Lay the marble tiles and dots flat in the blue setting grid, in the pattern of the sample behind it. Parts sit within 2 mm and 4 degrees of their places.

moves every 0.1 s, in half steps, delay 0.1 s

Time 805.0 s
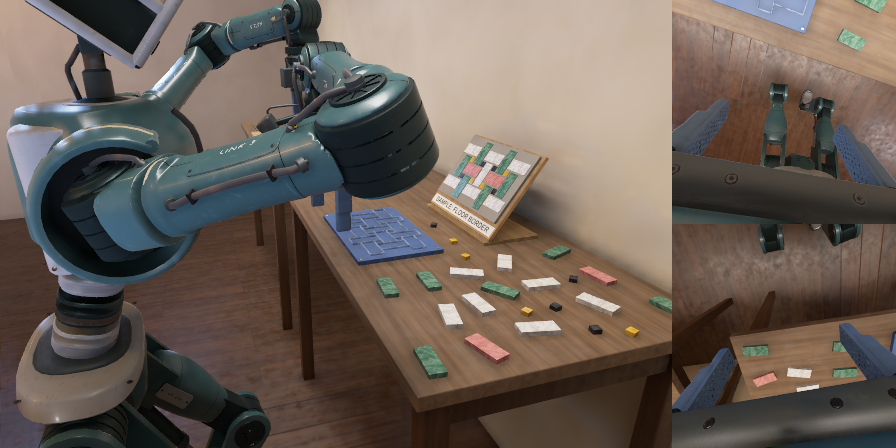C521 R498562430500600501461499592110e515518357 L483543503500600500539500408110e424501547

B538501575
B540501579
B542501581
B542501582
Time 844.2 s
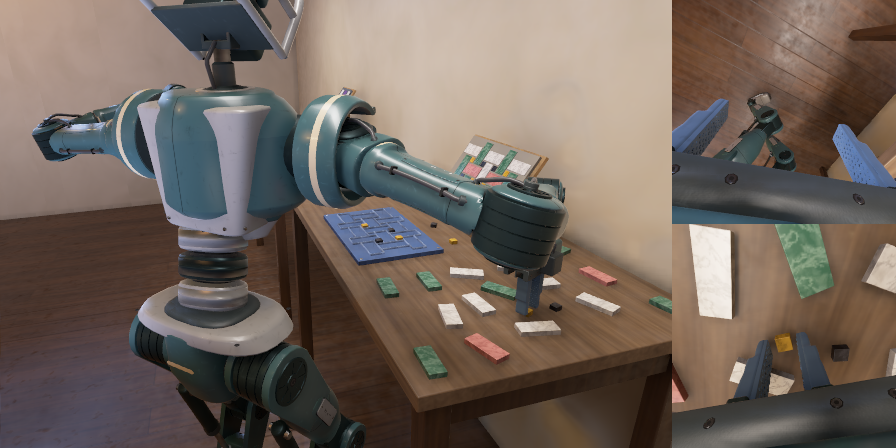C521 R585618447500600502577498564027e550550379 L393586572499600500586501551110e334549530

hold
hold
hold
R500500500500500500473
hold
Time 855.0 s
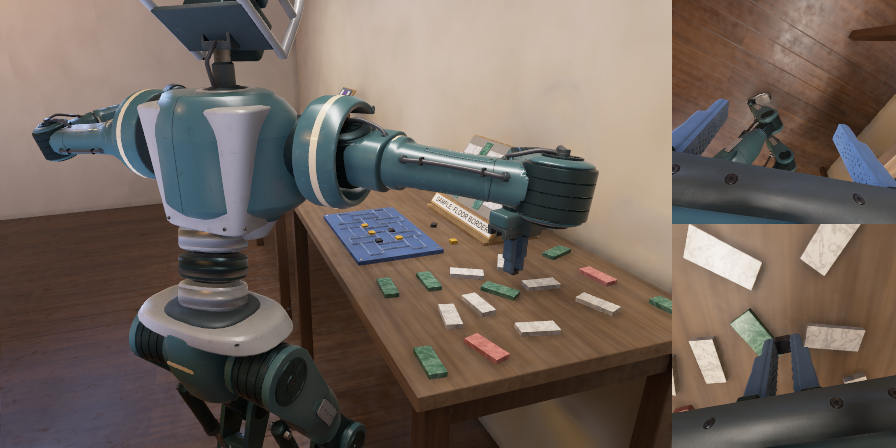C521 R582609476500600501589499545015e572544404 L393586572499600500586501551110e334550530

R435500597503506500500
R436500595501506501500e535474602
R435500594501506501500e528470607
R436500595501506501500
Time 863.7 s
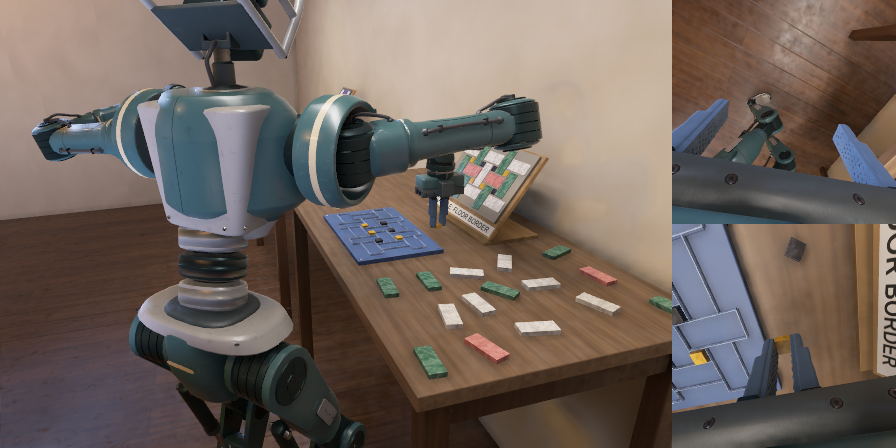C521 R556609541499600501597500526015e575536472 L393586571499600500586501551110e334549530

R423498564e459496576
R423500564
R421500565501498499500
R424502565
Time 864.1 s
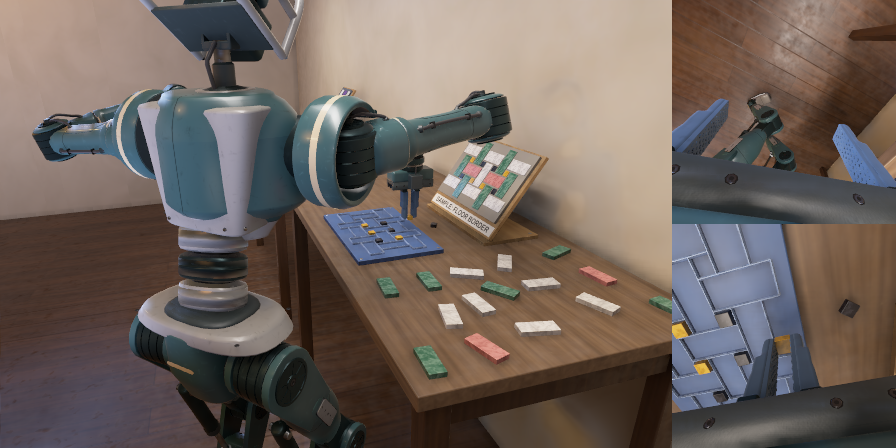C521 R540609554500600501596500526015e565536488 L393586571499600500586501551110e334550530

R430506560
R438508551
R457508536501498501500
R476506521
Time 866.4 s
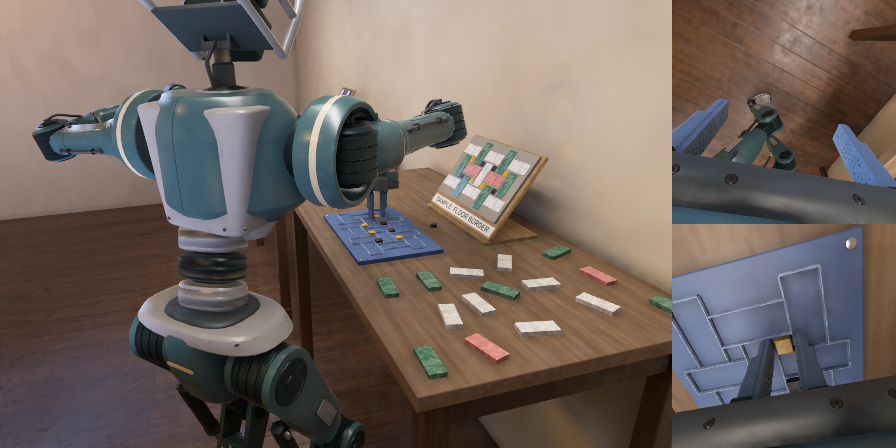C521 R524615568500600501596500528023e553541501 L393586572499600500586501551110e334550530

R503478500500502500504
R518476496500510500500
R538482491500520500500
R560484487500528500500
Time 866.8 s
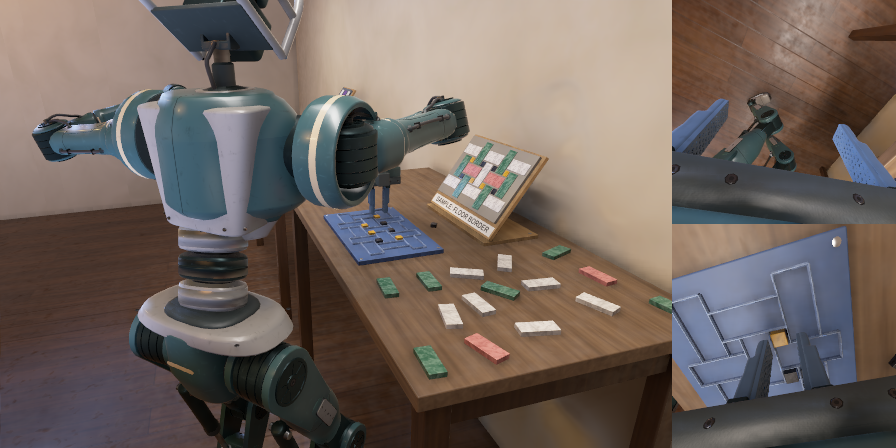C521 R527610567500600501598500520027e556539499 L393586572499600500586501551110e334550530

R572488483500532500500
R581494480500536500500
R582498479500536500500
R580502479500534500500e527492468
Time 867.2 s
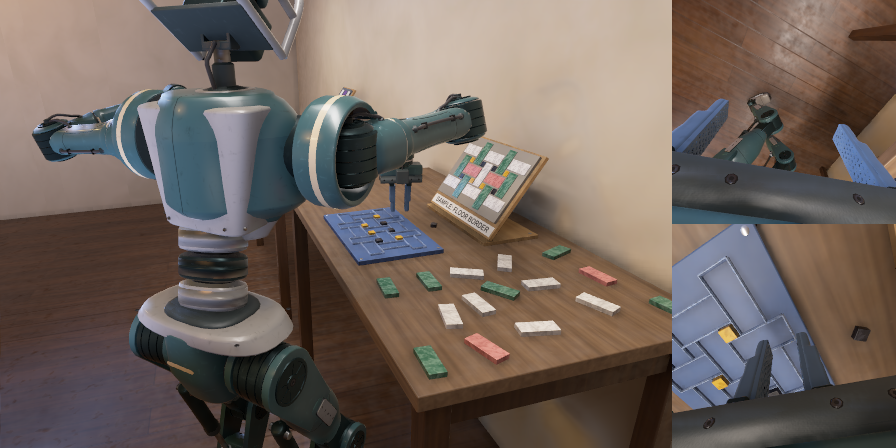C521 R543609563500600502600501496027e563538491 L393586572499600500586501551110e334550530

R578506480499532499500
R572512483500534500500
R562516484500532500500
R544516488500526500500
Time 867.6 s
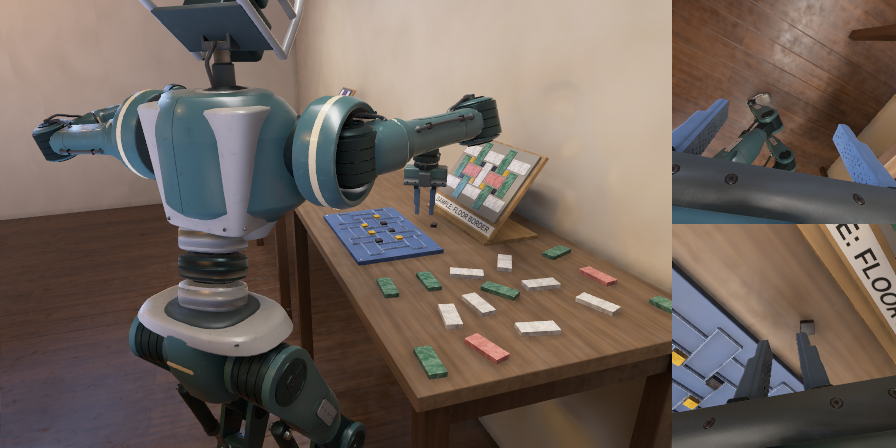C521 R559611559499600502596501472027e567539486 L393586572499600500586501551110e334550530

R524514493499518499500
R511508497499510499500
hold
R500500500
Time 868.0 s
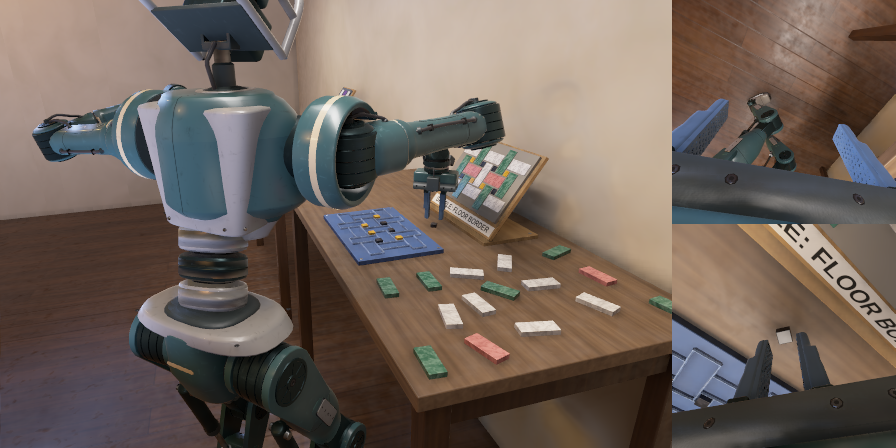C521 R562613558500600501593500463027e568539485 L393586572499600500586501551110e334550530

hold
R499502501
R499510501
R500518500
R500520500
R501518501
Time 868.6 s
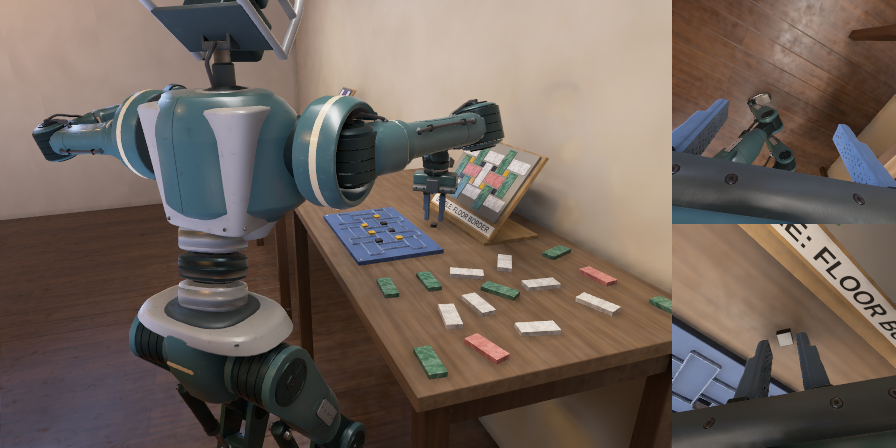C521 R562615559500600501593500464027e567541486 L393586572499600500586501551110e334550530

R500512500
R500508500
hold
hold
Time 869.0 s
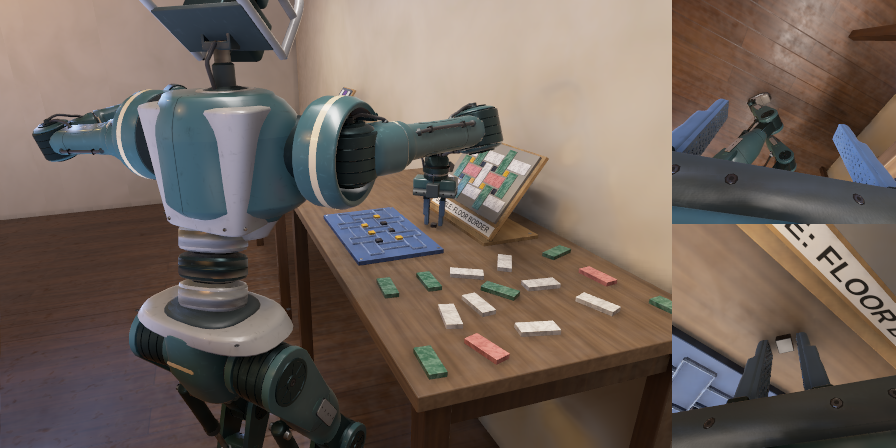C521 R562617559500600501593500464027e567542486 L393586572499600500586501551110e334550530

R500500500501500501473
hold
hold
hold
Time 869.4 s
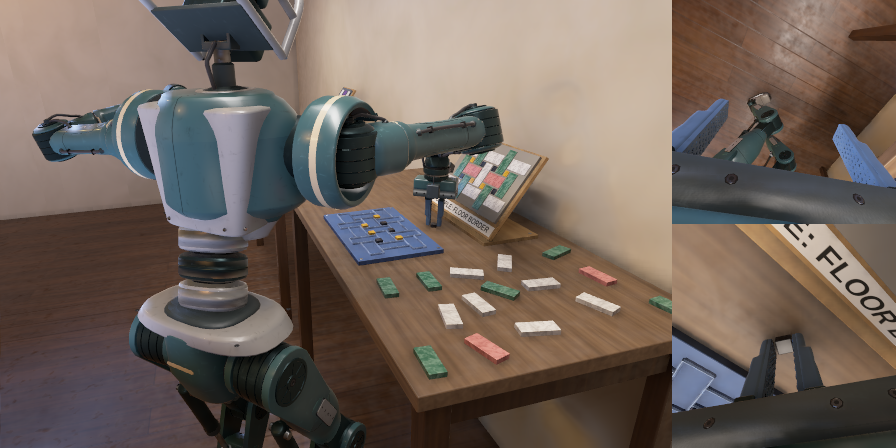C521 R562618559499600502593501464015e567542486 L393586572499600500586501551110e334550530

hold
hold
R500490500
R496478501500498500500
R476466504500490500500
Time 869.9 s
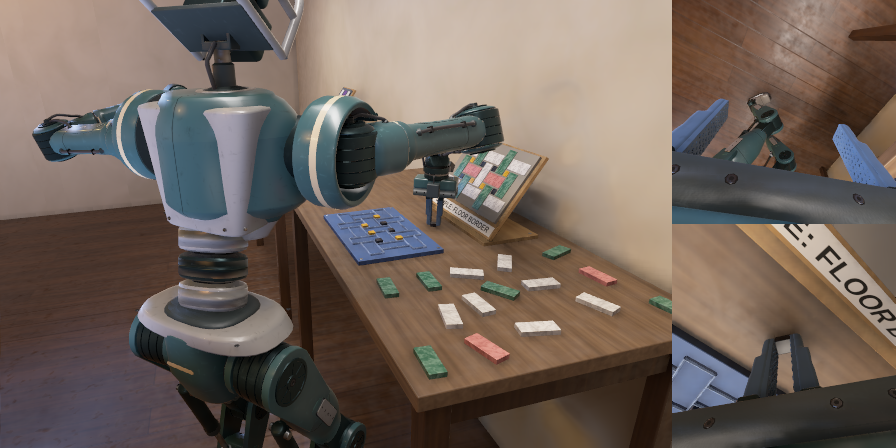C521 R562615559499600502593501464015e567541486 L393586572499600500586501551110e334550530

R450464503499480499500
R422470509499472499500
R402480511500466500500
R392488512500466500500
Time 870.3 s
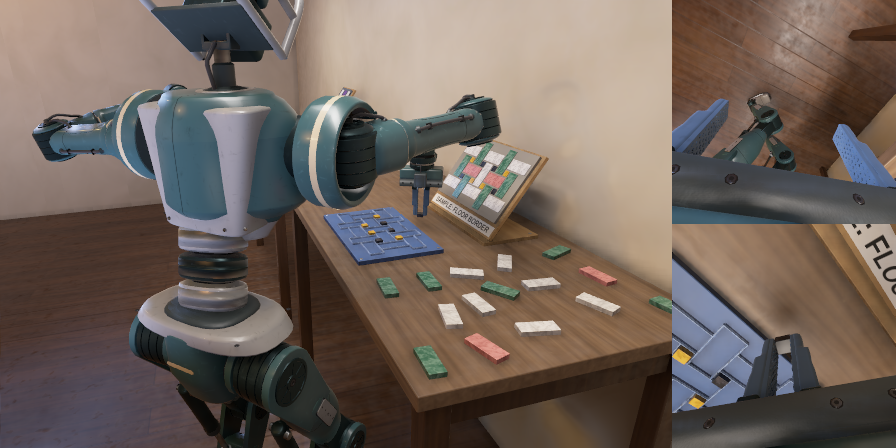C521 R547609560500600501598500482015e565538489 L393586572499600500586501551110e334550530

R394494511500466500500
R391500511501466501500
R394504511500466503500
R402506511499466501500
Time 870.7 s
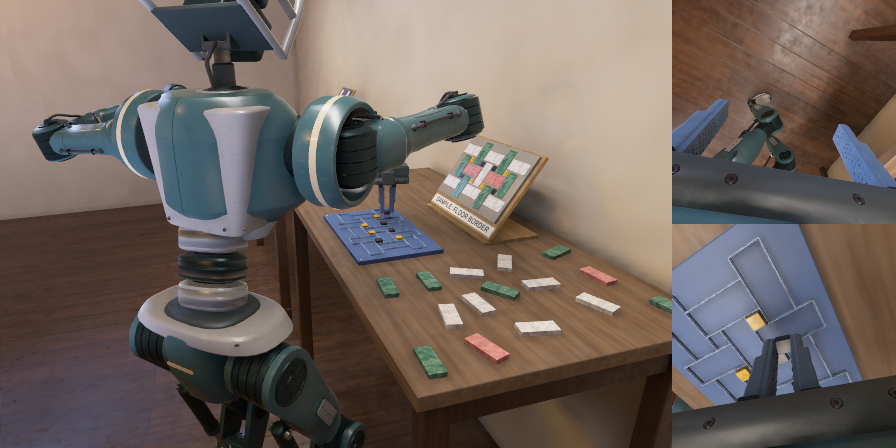C521 R525609563500600501600500507015e558537497 L393586572499600500586501551110e334550530

R416506509500468500500
R442508506500474500500
R466506502500482500500
R487504501500490500500e493494504
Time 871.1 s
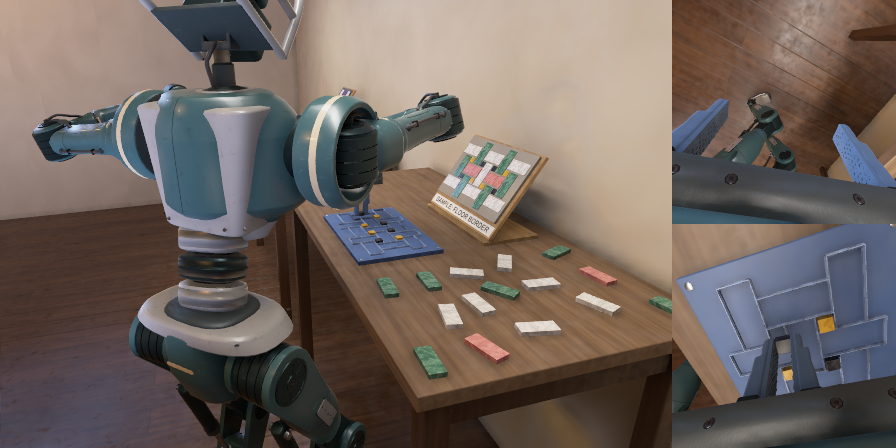C521 R511611564500600501597500526015e551539502 L393586572499600500586501551110e334550530

R494502500501496501500
hold
hold
R501506501
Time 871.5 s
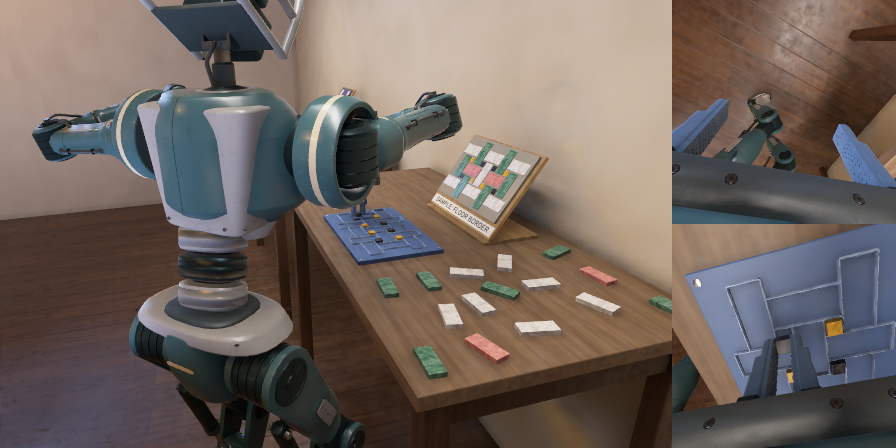C521 R511611564500600501596500528015e551538502 L393586572499600500586501551110e334550530

R501514501
R501518501
R500514500
R500510500
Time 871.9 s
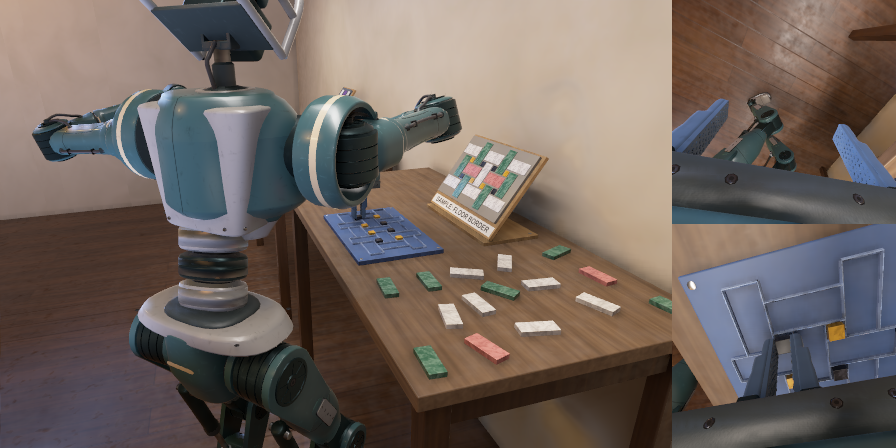C521 R511614564499600501596500528015e551539503 L393586572499600500586501551110e334550530

R500506500
hold
R500502500499500499510
R500500500499500499508
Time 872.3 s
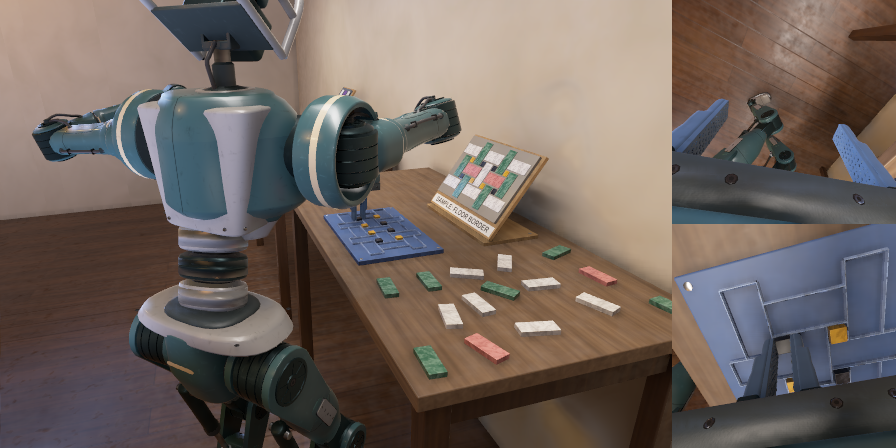C521 R511615564500600501596500528015e550540503 L393586572499600500586501551110e334550530

R500500500
hold
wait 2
R500490500
R503480497500500500540
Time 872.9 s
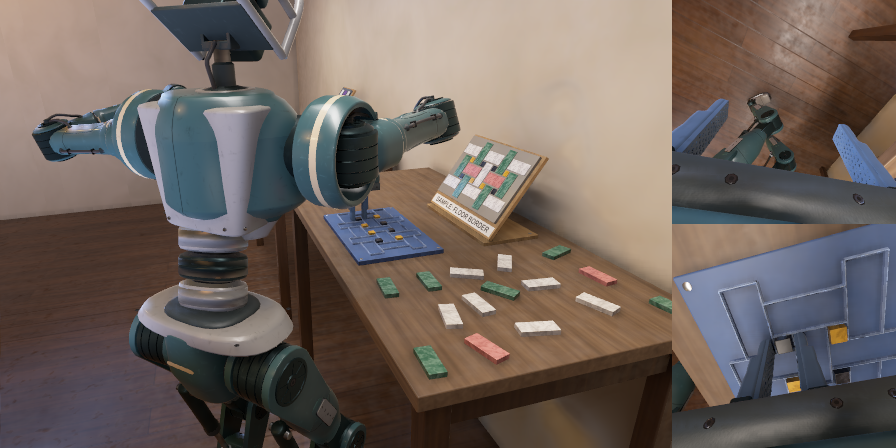C521 R511614564500600501596500528023e550540503 L393586572499600500586501551110e334550530

R519476482501502501540
R539480462501502501540
R560484442500502500540
R576488426500502500540
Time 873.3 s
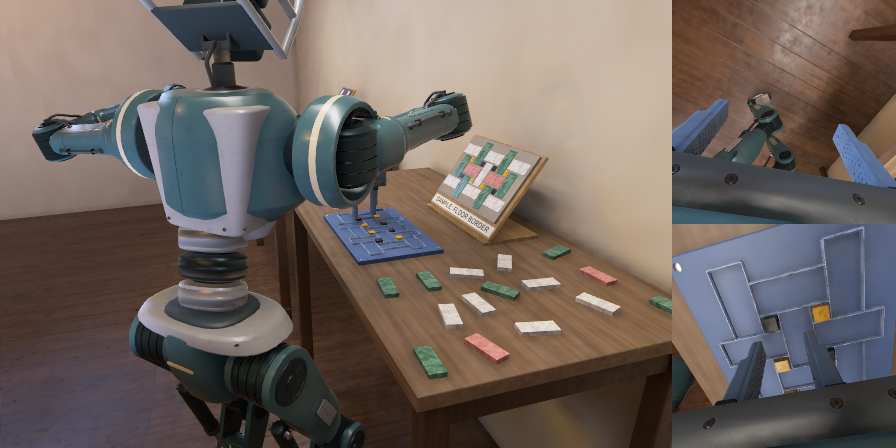C521 R518610557500600501596500526050e559536496 L393586572499600500586501551110e334550530

R581494419500504500500
R583498417
R582500418499502499500
R582500418499502499500e550494402
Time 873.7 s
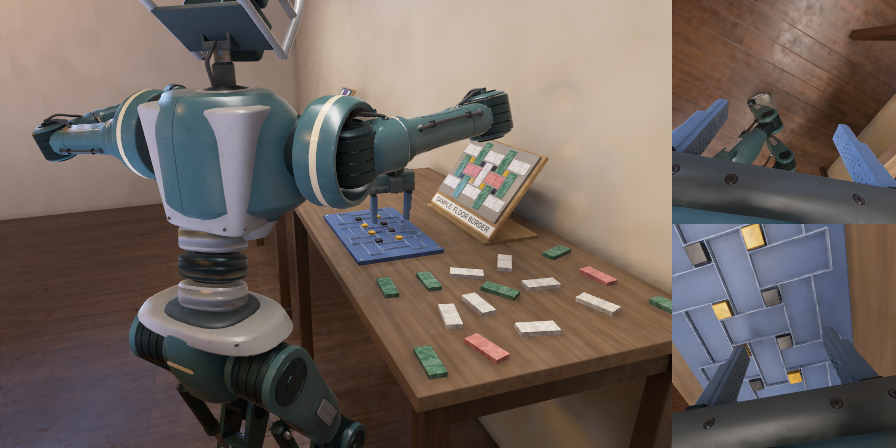C521 R535609540500600502597500524081e573534476 L393586572499600500586501551110e334550530

R582500418499504499500e540492403
R583500417e536500393
R581502416499502501500e527504393
R582500418499504501500
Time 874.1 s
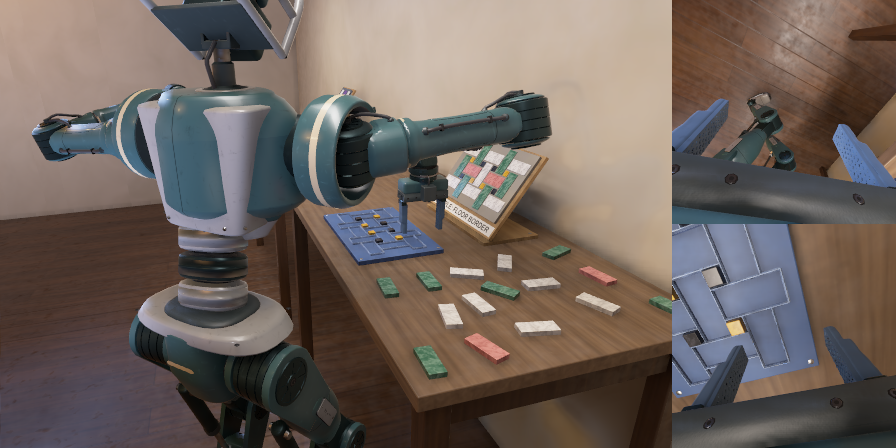C521 R552609522500600502597500523081e580534454 L393586572499600500586501551110e334549530

R582500418
R582500418499502499500
R582500418499504499500
R581500416
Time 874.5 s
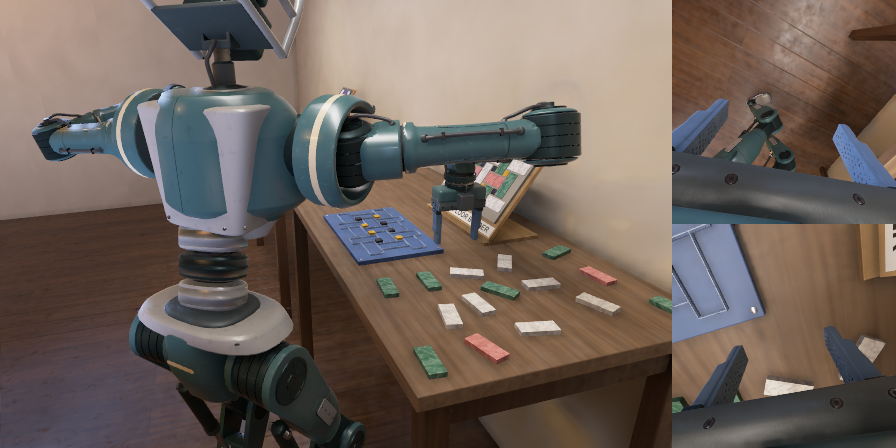C521 R569609505500600502598500520081e581537431 L393586572499600500586501551110e334549530

R581502416500504500500
R581502416
R582502418
R581506419499502499500
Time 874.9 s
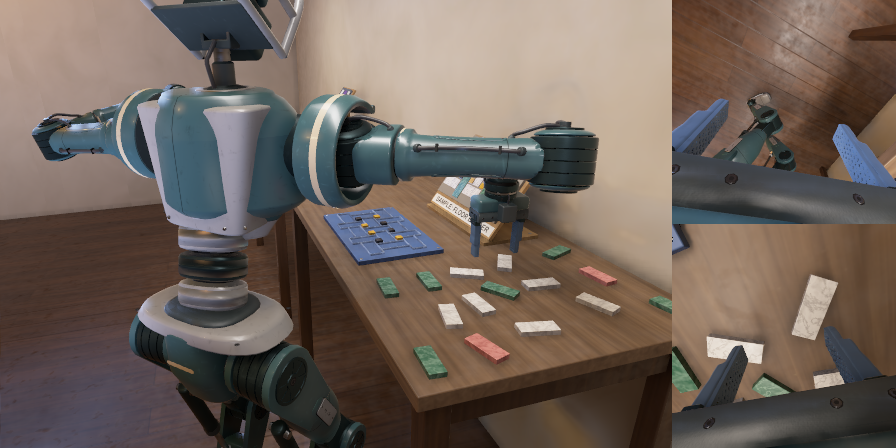C521 R586609488500600503598500518081e576541413 L393586571499600500586501551110e334549530

R573512423497504500500
R562516435
R545516454500504500500
R526514475
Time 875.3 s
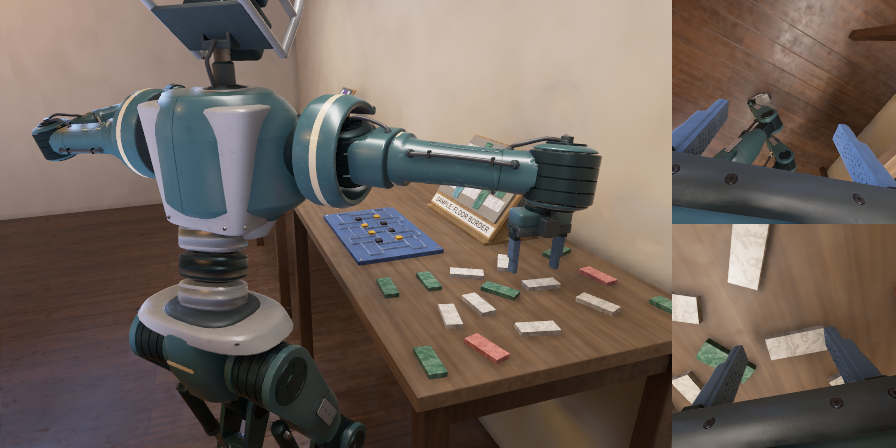C521 R600612474500600502599500516081e572543404 L393586571499600500586501551110e334549530

R511508489
hold
hold
hold
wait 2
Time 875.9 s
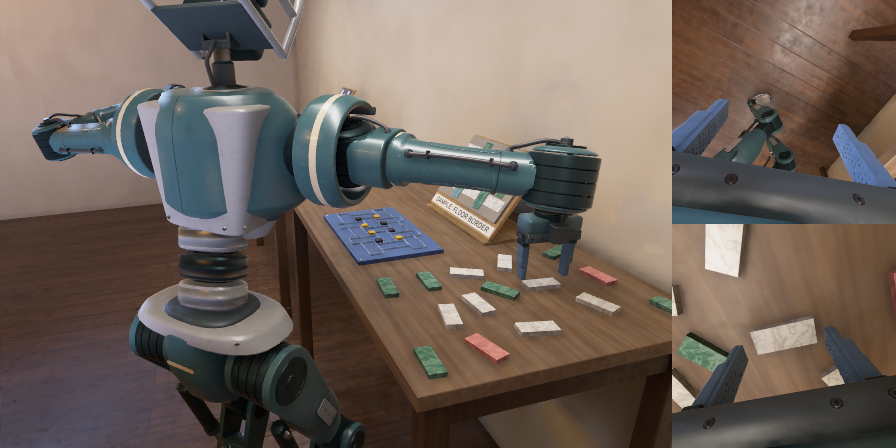C521 R601614472500600502599500515081e572543403 L393586572499600500586501551110e334549530

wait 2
R500508503
R501518501
R500520500
R499518499
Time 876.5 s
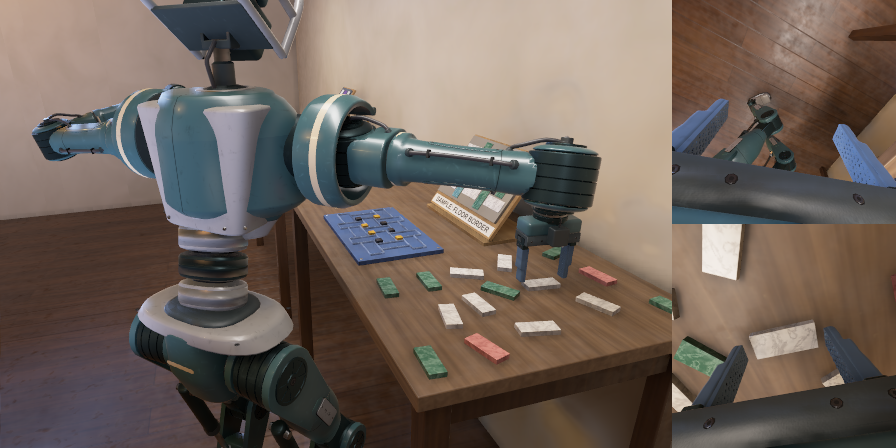C521 R601616473500600502599500515081e572543404 L393586572499600500586501551110e334549530

R500512500
R500508500
hold
hold
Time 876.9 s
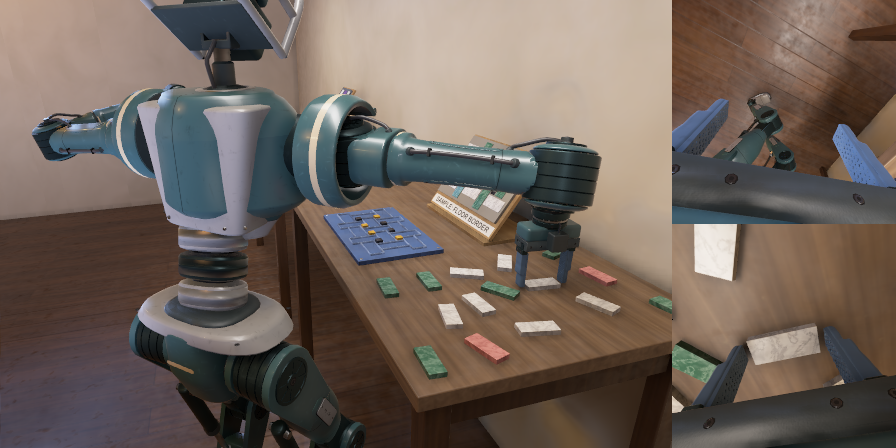C521 R601618473500600502599500515081e572543405 L393586572499600500586501551110e334549530

R500500500500500500460
R500500500500500500460
R500500500500500500460
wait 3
R500502500500500500460
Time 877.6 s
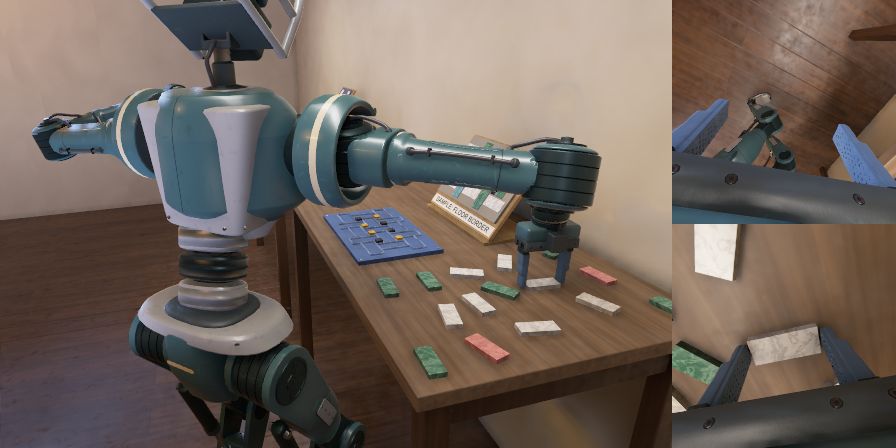C521 R601618473500600502599500515070e572543405 L393586572499600500586501551110e334549530

R500502500500500500490
R500502500500500500490
R500502500500500500490
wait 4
R500490500
R497478503
R485466522500510500500
